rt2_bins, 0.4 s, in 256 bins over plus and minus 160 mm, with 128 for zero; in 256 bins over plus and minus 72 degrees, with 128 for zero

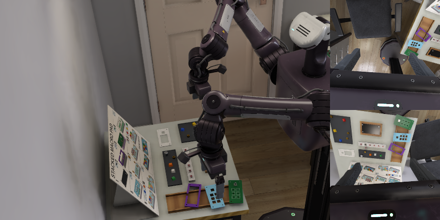R 415 -160 414, 0 0 -100, 0 100 0, 110. L 526 217 441, 0 0 -100, 0 -100 0, 110. Base. Camera 858 1093 1532, -18 -74 -65, -95 31 -9

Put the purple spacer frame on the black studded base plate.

0 127 128 128 128 128 128 0 127 128 128 128 128 128 0 131 126 130
